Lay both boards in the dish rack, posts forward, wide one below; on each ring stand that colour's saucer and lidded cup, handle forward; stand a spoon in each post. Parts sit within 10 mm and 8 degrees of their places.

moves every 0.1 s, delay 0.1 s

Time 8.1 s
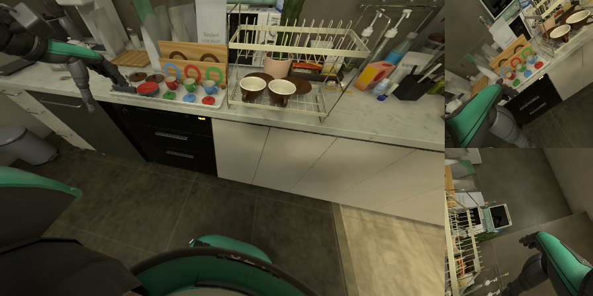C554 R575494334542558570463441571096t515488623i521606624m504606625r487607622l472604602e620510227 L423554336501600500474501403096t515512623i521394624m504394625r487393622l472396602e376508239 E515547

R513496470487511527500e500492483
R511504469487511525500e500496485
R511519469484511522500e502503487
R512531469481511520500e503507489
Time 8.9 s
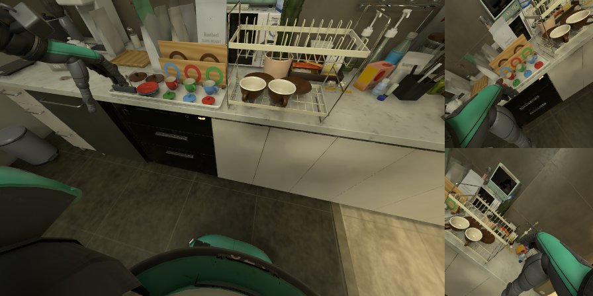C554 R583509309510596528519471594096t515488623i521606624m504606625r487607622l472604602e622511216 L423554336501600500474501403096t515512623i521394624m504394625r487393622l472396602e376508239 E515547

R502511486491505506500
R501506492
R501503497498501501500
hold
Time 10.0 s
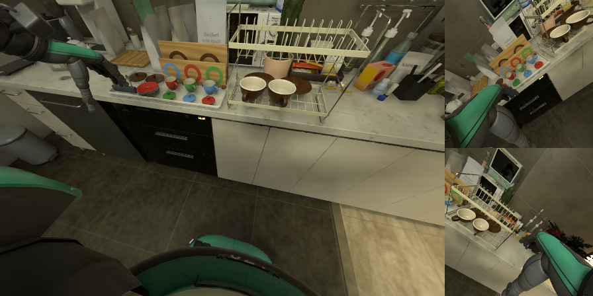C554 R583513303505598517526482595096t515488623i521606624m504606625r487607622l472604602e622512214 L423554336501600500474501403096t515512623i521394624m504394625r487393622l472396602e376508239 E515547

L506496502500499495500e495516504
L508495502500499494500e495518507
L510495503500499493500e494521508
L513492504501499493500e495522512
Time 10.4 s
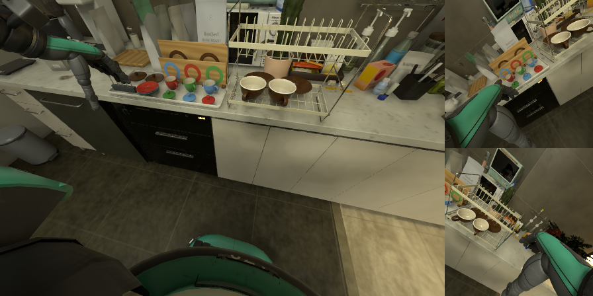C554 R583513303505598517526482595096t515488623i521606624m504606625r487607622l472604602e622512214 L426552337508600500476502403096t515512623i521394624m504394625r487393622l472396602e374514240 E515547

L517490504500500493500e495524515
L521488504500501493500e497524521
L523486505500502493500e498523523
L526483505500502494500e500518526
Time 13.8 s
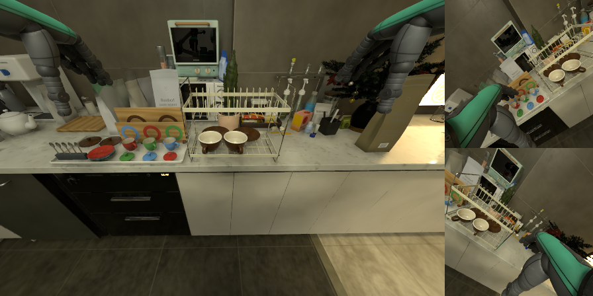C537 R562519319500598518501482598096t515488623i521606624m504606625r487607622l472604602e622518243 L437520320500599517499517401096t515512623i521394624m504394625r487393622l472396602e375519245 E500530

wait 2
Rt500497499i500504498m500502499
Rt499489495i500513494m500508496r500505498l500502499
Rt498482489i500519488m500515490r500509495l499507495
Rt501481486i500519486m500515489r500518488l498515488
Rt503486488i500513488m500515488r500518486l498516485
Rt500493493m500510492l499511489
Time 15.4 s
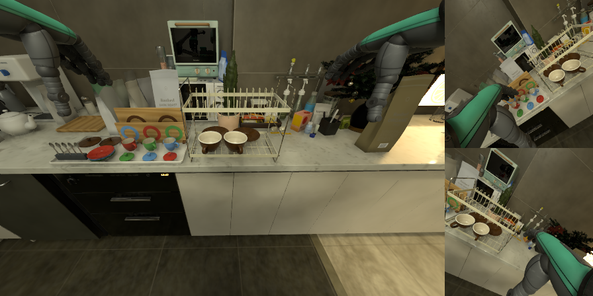C537 R558525323491597521508480598096t515472613i521624612m504624613r487624611l472616593e623521242 L437520320500599517499517401096t515512623i521394624m504394625r487393622l472396602e375519245 E500530

R482532520505509517500t500502502
R483533523505510517500t500501501i500498501
R483533526506510517500t500509505i500494503m500496502
R483533528506510517500t500502500i500499500m500499500
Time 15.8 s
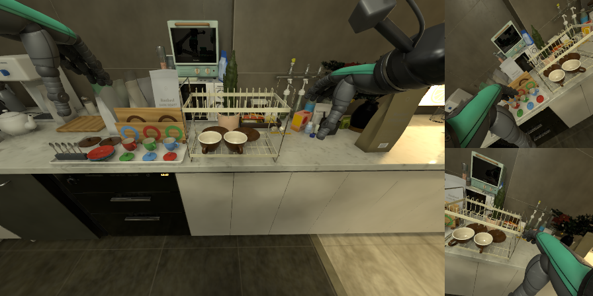C537 R550540332470590531528477593096t515473615i521619616m504620616r487621613l472616593e623526245 L437519320500599517499517401096t515512623i521394624m504394625r487393622l472396602e375519245 E500530

R482532527506509517500t500499499i500502499m500501500e496503514
R481532525506509517500
R481532521506510517500
R481533517505510517500 L500499499
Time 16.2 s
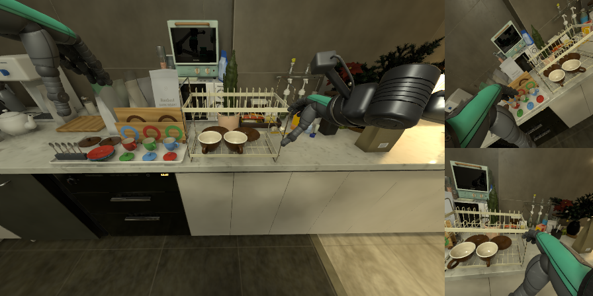C537 R543551342457580541543478588096t515474615i521619616m504620617r487621613l472616593e622527249 L437519320500599517499517401096t515512623i521394624m504394625r487393622l472396602e375519245 E500530

R481533513506510517500
R481534509506510517500
R481533506506510517500e488513524
R482533507506510517500e485515526
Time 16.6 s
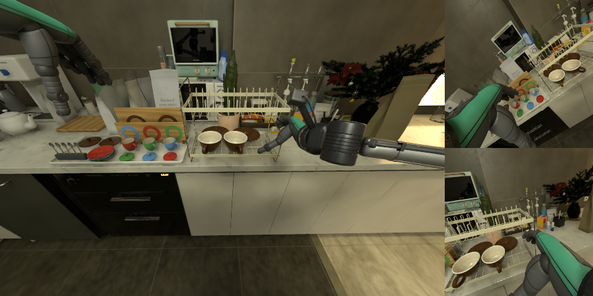C537 R534564348446565553558483579096t515474615i521620615m504620617r487621613l472616593e618531258 L437519320500599517499517401096t515512623i521394624m504394625r487393622l472396602e375519245 E500530

R482532510506509517500e484523526 L500500500
R482533513505509517500e482534525
R482531514505509516500e481540522
R486524512504507513500e483536515
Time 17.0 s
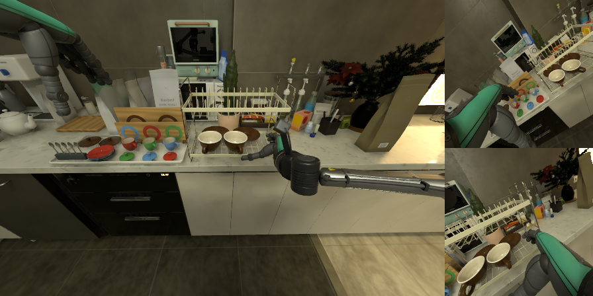C537 R526578353440545566572495569096t515474615i521620615m504620617r487621613l472616593e610544271 L437519320500599517499517401096t515512623i521394624m504394625r487393622l472396602e375519245 E500530

R490517508503505509500e488529509
R495508504502503505500e493517504
hold
hold
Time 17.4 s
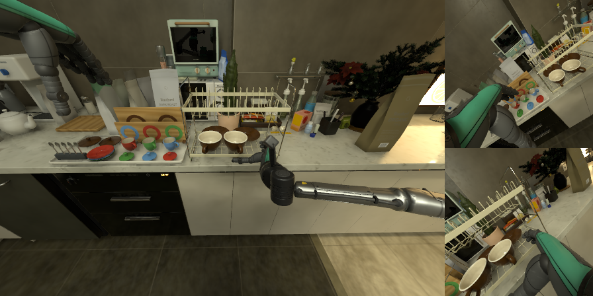C537 R522583356440536571577500564096t515474615i521620615m504620617r487621613l472616593e607552273 L437519320500599517499517401096t515512623i521394624m504394625r487393622l472396602e375519245 E500530

hold
hold
hold
R501504515500499500500e497508501
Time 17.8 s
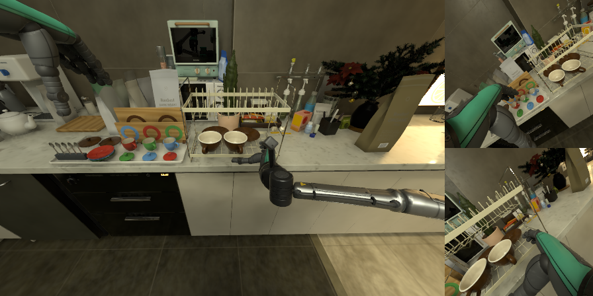C537 R522584356440536572577500564096t515474615i521620615m504620617r487621613l472616593e607552273 L437519320500599517499517401096t515512623i521394624m504394625r487393622l472396602e375519245 E500530

R501508531e492517503
R502511542500499500500e488524504
R501511545500498500500e484526505
R499511544e480527507
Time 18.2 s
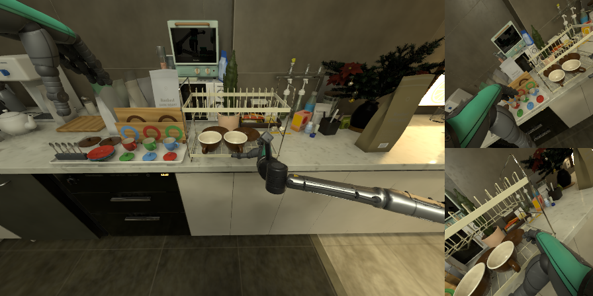C537 R523587368439536571576500565096t515474615i521620615m504620617r487621613l472616593e604558274 L437519320500599517499517401096t515512623i521394624m504394625r487393622l472396602e375519245 E500530

R495510541e476525509
R488507535e472524511
R483505529e470523510
R481504523e470520509
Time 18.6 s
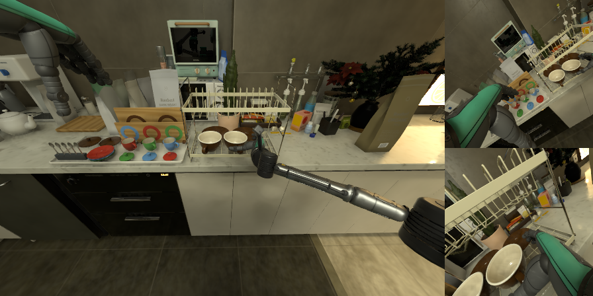C537 R520590384438536570575500566096t515474615i521620615m504620617r487621613l472616593e595567278 L437519320500599517499517401096t515512623i521394624m504394625r487393622l472396602e375519245 E500530

R483503519500500500500e474511509
R490501512e484504506
hold
hold
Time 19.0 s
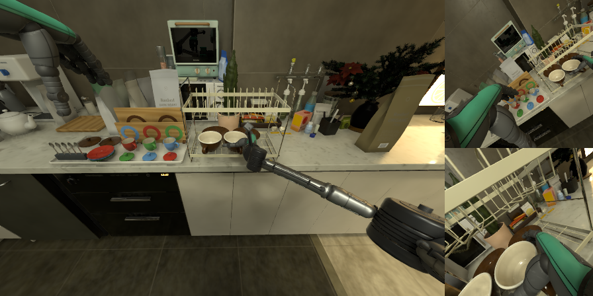C537 R515592391438536570575500566096t515474615i521620615m504620617r487621613l472616593e585573281 L437519320500599517499517401096t515512623i521394624m504394625r487393622l472396602e376519245 E500530

R500500499
hold
Rt500504503i500495504m500494504r500494504l500494505
Rt500511507i500489507m500488507r500489507l500489509
Rt500511507i500487508m500488508r500488507l500489508
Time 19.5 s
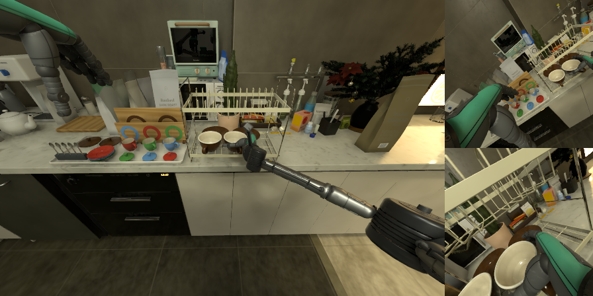C537 R514592391438536570575500566096t515475615i521619616m504619618r487620614l472614595e585573281 L437520320500599517499517401096t515512623i521394624m504394625r487393622l472396602e375519245 E500530

Rt500508504i500487506m500488504r500488505l500490506
Rt500495497i500496502m500488502r500489502l500491505
Rt501491494i499500500m500489501r500490501
Rm500488500r500488500
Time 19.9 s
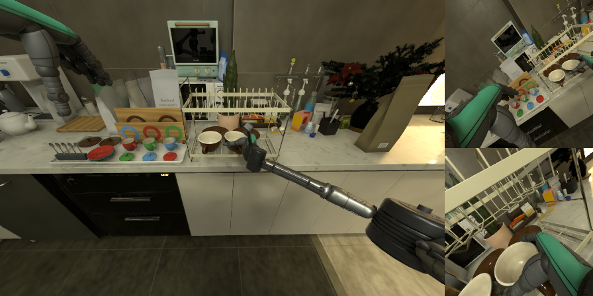C537 R515592391438536570575500566096t514483621i522608623m504603625r488604621l472600605e585573281 L437519320500599517499517401096t515512623i521394624m504394625r487393622l472396602e375519245 E500530

Rt500508503i499494502m500498500r500498500l500501500
Rt500530509i500485504m500496500
Rt501545508i500478505m500492500
Rt501542504i499477504m501484500
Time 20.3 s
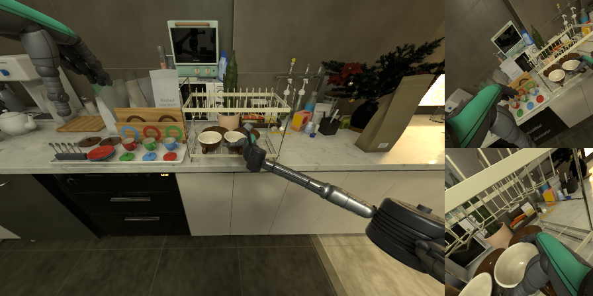C537 R514592390438536570575500566096t515487622i522605624m503600625r488598621l472597606e585573281 L437519320500599517499517401096t515512623i521394624m504394625r487393622l472396602e375519245 E500530

Rt501536502i497472504m502475498l500501500
Rt500539502i496470504m502473498r500493501l500497502
Rt498540501i495479500m504468496r501491501l501494502
Ri495479500
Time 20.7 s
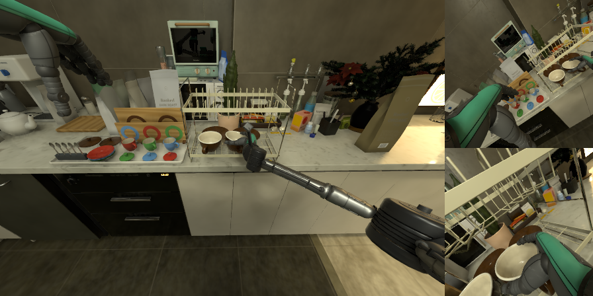C537 R514591391438536570575500566088t518496624i525597627m501602626r487599621l472597606e585573281 L437520320500599517499517401096t515512623i521394624m504394625r487393622l472396602e375519245 E500530

Rt496540500i495479500
hold
Rt494540500i495478500m505467496r501491501l499504499
hold
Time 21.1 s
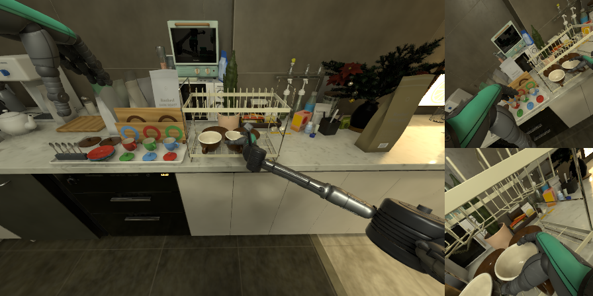C537 R514591391438535570575500566088t519496625i524596626m501602625r487598621l474589609e585573281 L437519320500599517499517401096t515512623i521394624m504394625r487393622l472396602e375519245 E500530

R500500499t494539501i495480501r501492501l499503499
R500494492t493537500i500495500m503468497r500493501
R500489482
R500489464
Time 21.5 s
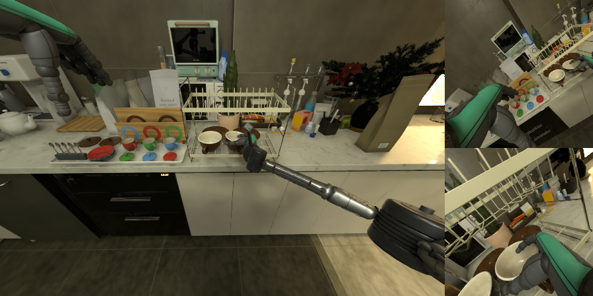C537 R514590387438536570575500566077t514497625i520574627m504604625r488600621l473591609e587573280 L437520320500599517499517401096t515512623i521394624m504394625r487393622l472396602e375519245 E500530

R500493450e525503482
R500498441e526503479
R501498440e525503478
R507500442500500500500e526502475
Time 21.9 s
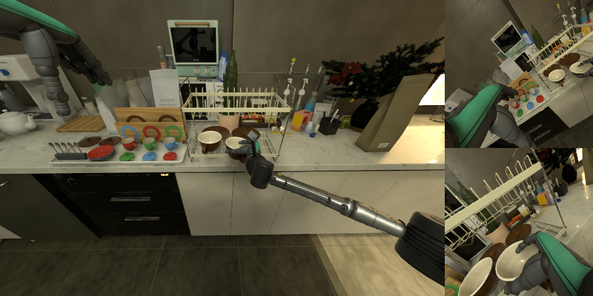C537 R514589369438536570575500566077t514498625i520574627m504604625r488600621l473591609e594574274 L437519320500599517499517401096t515512623i521394624m504394625r487393622l472396602e375519245 E500530

R517501448500501500500e528498473
R534501464500503500500e531491470
R549501481500505500500t499536500m502465497r500491502e533483469
R558500494501506500500e533478468
